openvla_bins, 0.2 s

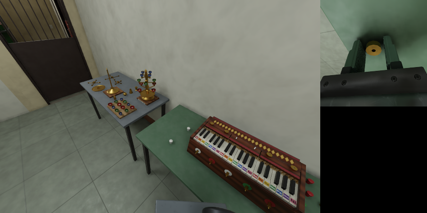R 564 656 420, 1 79 61, 71 -44 55, 36. Base. Camera 792, 0 -79 -62

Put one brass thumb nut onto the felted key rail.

128 128 128 128 128 128 0 128 128 128
